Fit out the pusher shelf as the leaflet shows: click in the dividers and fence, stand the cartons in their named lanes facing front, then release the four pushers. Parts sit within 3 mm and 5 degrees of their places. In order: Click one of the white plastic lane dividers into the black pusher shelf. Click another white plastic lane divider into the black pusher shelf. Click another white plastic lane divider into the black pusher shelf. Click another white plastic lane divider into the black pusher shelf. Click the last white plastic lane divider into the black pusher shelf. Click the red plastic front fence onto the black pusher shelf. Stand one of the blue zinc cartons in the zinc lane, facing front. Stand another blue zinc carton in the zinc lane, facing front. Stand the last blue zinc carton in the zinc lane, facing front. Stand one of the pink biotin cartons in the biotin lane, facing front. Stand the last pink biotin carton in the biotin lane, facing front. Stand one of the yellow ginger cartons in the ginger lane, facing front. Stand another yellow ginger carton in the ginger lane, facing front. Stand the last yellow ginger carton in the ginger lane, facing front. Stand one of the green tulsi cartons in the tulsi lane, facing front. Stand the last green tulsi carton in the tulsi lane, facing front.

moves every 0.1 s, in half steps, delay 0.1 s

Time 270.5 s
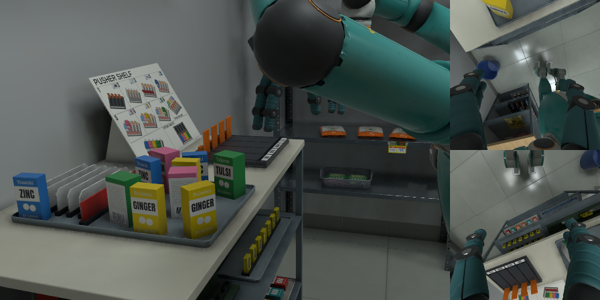C515 R570549510500600500431500428126t500425646i512574647m488574647e623504562 L525541445500600501569500572126t500575645i512426647m488426647e518509376

hold
R501492499e493514505 L500490500501500501500
R501474499501500501500e482524502 L506462503506502505500e501480499
R501458499e479518497 L507438504510504507500e500468500
R501456499501500501500e485508492 L504448501e494470503
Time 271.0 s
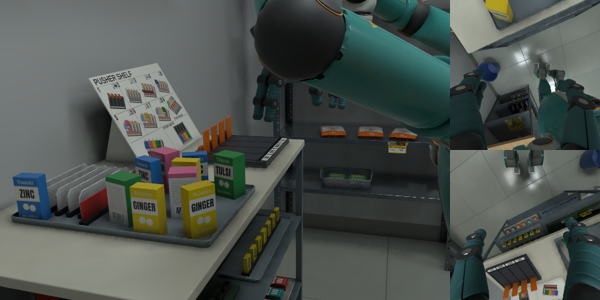C515 R570545510499600500431500428126t500425646i512574647m488574647e621506562 L526535445497600504570499571126t500575645i512426647m488426647e518507376

R500472500e490510491 L497484500497500494500e482494514
R497494503499500499500e486526495 L490522502490498488500e469528526
R496508504498500496500e487530499 L487538502e469544526
hold
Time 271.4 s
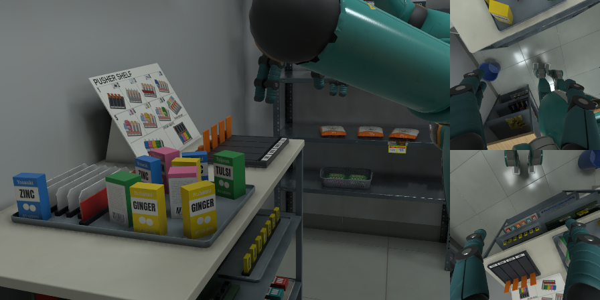C515 R570541510500600500431499428126t500425646i512574647m488574647e618509561 L526531445498600502570500571126t500575645i512426647m488426647e517502377

hold
hold
hold
B504500496
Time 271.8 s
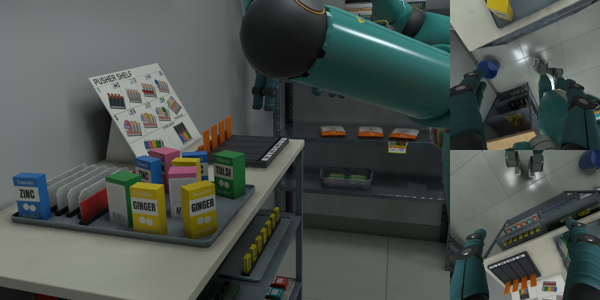C515 R570541510500600500431500428126t500425646i512574647m488574647e617511561 L525532445500600501570499572126t500575645i512426647m488426647e514507378

B514501487
B526502476
B538503466
B548503457
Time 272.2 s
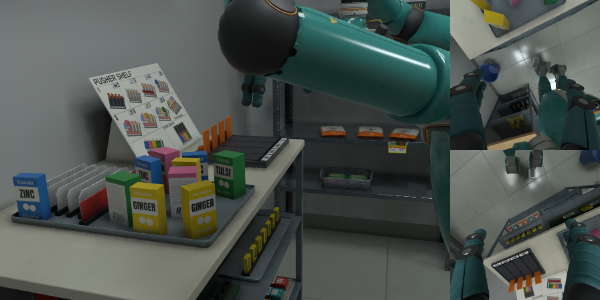C515 R568540517500600500427500431126t500425646i512574647m488574647e617511565 L520532455499600501573499568126t500575645i512426647m488426647e508506387

B556503449
L499500504 B560503444
B563503441
B564503440
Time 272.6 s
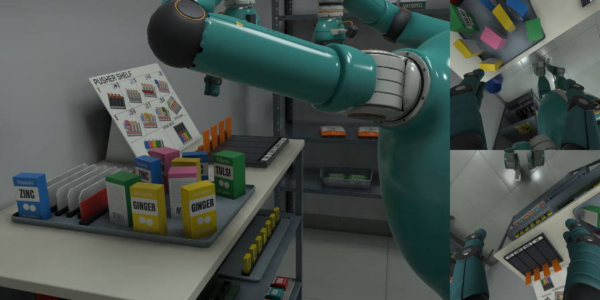C515 R562541544500600500418500443126t500425646i512574647m488574647e618511582 L504532490500600501583499556126t500575645i512426647m488426647e483507422

B563503442
B557503447
B550503453
B540502462
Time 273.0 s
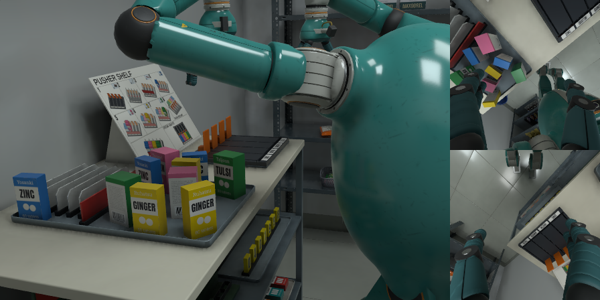C515 R560541574500600500409500458126t500425646i512574647m488574647e622511602 L494533530500600501591499541126t500575645i512426647m488426647e462507467

R503498494 B530502472
B518502483
B508501493
hold
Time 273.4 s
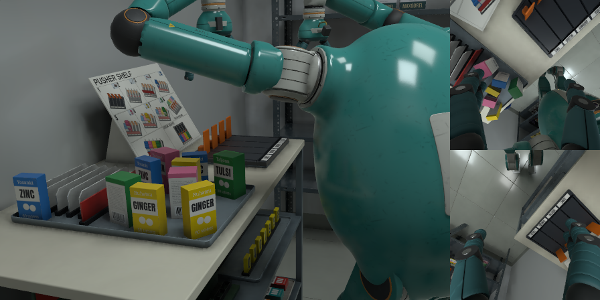C515 R561541587500600500406500465126t500425646i512574647m488574647e626511611 L492532548500600501594499534126t500575645i512426647m488426647e454507492

hold
hold
hold
hold
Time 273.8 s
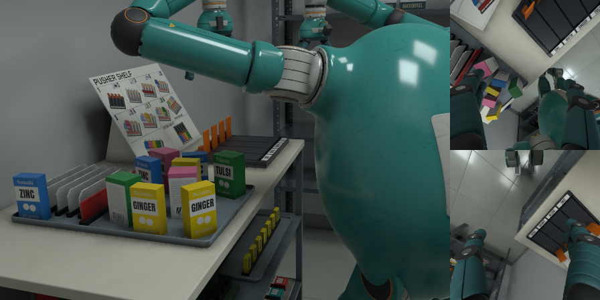C515 R562541586500600500406500465126t500425646i512574647m488574647e626511611 L493532547500600501594499534126t500575645i512426647m488426647e454506492

L500500500
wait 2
Lt500499500i500501500m500501500
R504500501 L493504499500502500500t500491500i500509500m500509500
R510500501e517484499 L486508495t500488500i500512500m500512500
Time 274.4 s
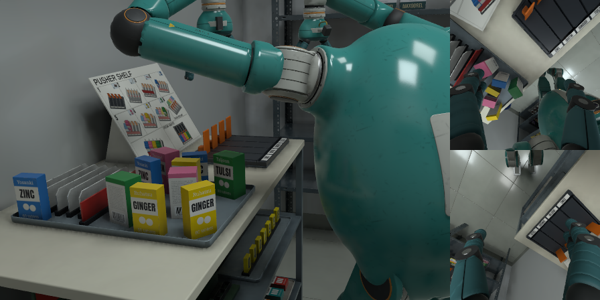C515 R561541586500600500406500465126t500425646i512574647m488574647e626511611 L492532548500600501594499534126t500575645i512426647m488426647e454507492

R518500501e533476500 L471516490500506500500t500489500i500511500m500511500
R527498500e537472498 L458522486500510500500t500491500i500511500m500511500
R534500501e545474498 L443530483500512500500t500493500i500511500m500511500
R538500502e549474496 L431536481500514500500t500494500i500511500m500511500
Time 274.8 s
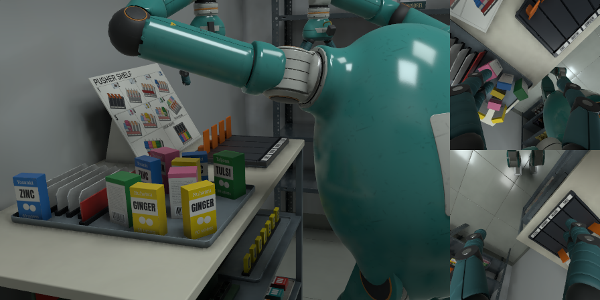C515 R564541586500600500406500465126t500425646i512574647m488574647e631507611 L488535546500600501595499531108t500563646i512438647m488438647e455506484

R540498501e549472493 L425538478501514501500t500494500i500511500m500511500
R538500502e548474492 L425538478501516501500t500494500i500511500m500511500
R540500504e553472489 L423534478501516501500t500493500i500511500m500511500
R541500502 L423534478500516500500t500492500i500511500m500511500
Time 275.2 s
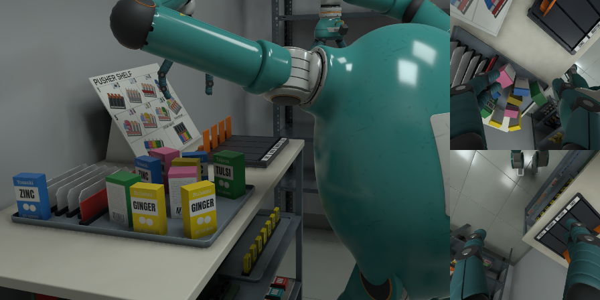C515 R574541587500600500406500465126t500425646i512574647m488574647e642501610 L471544541500600501598499519084t500554646i512453647m488453647e460501469

R541500502 L423534478500516500500t500491500i500511500m500511500
R538502502 L424534479501516501500t500491500i500505500m500505500
R538500502 L423532478501516501500t500491500i500505500m500505500
R540498501 L423530478500516503500t500491500
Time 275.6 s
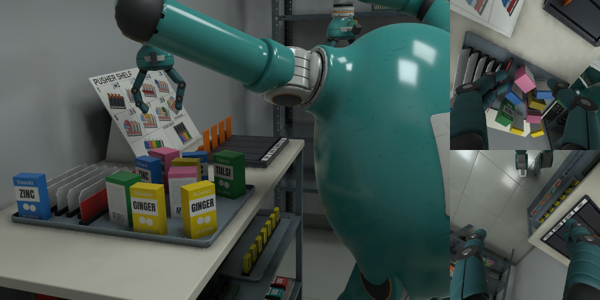C515 R582541587500600500406500465126t500425646i512574647m488574647e652500609 L454551536501600501600499507063t500545646i512465647m488465647e464498463

R541500502 L423528478500516503500t500498499i500504499m500504499e499506499
R540500504 L423528478500516500500t500488498i500511498m500511498e496510502
R538500502 L424528479500516500500t500498500i500501500m500501500e493508505
R538500502 L424526477500516503500t500489498i500505499m500505499e492508509
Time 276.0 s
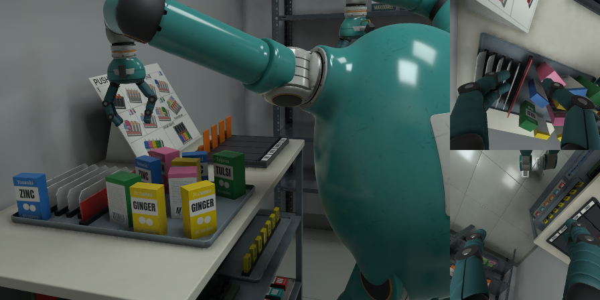C515 R591541588500600500406500465126t500425646i512574647m488574647e661501607 L437557531501600501600499495051t500537645i512469646m488469646e464499462

R541500502 L424522477500516503500t500501501i500495501m500495501
R541502502 L424524477499516501500
R540498504 L421520480501516501500t500504501
R538500502 L423522478501516501500
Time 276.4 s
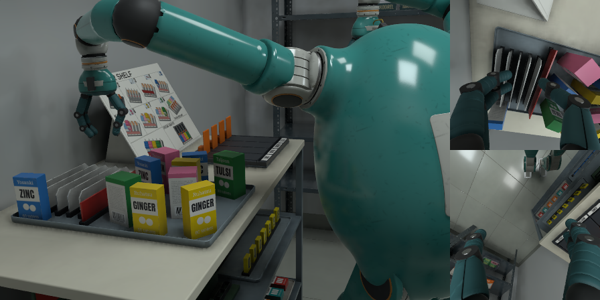C515 R599541588500600500406500465126t500425646i512574647m488574647e670502605 L423562526501600500599499485043t500531645i512471646m488471646e462501465

R540498501e543496477 L423520478499516501500
R540500501 L427518479499516501500i500499500m500499500
R536500503 L438514482500514503500
R530502503 L451512485500510503500
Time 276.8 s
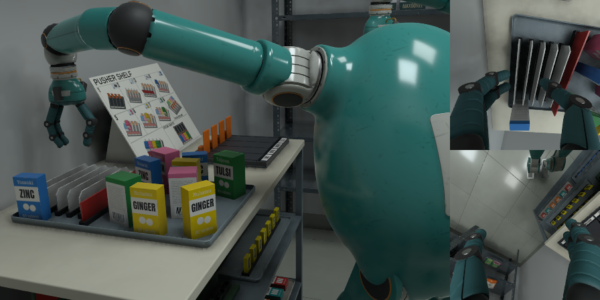C515 R608540589500600501406500465126t500425646i512574647m488574647e680501600 L404566521501600500596499472049t500534646i512468647m488468647e458505471

R521500500 L466506490499506501500
R513500501 L480504495499504501500
L491502498
hold
